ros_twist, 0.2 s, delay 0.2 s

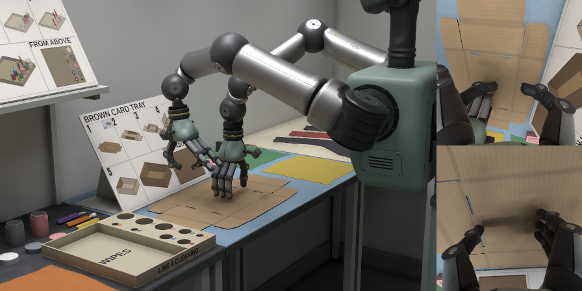R 544 -38 30, 0 -1 -100, 4 100 -1, 92, tips 0 -56 145, 23 54 147, 0 54 147, -23 54 147. L 622 86 103, -15 1 -99, 99 -4 -15, 36, tips 0 28 129, 23 -101 130, 0 -26 130, -23 -101 130. Base. Camera -426 1613 646, 51 -82 -25, -85 -52 -1

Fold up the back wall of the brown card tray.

right_twist: {linear: {x: 0.006, y: 0.007, z: -0.003}, angular: {x: 0.00, y: 0.00, z: 0.00}}
right_gripper: {position: 0.102}
right_thumb: {thumb_x: 0.000, thumb_y: -0.007, thumb_z: 0.000}
right_index: {index_x: 0.000, index_y: 0.007, index_z: 0.000}
right_middle: {middle_x: 0.000, middle_y: 0.007, middle_z: 0.000}
right_ring: {ring_x: 0.000, ring_y: 0.007, ring_z: 0.000}
left_twist: {linear: {x: 0.000, y: 0.000, z: 0.000}, angular: {x: 0.00, y: 0.00, z: 0.00}}
left_gripper: {position: 0.036}
left_thumb: {thumb_x: 0.000, thumb_y: 0.000, thumb_z: 0.000}
left_index: {index_x: 0.000, index_y: 0.000, index_z: 0.000}
left_middle: {middle_x: 0.000, middle_y: 0.000, middle_z: 0.000}
left_ring: {ring_x: 0.000, ring_y: 0.000, ring_z: 0.000}
cmd_vel: {linear: {x: 0.000, y: 0.000}, angular: {z: 0.00}}
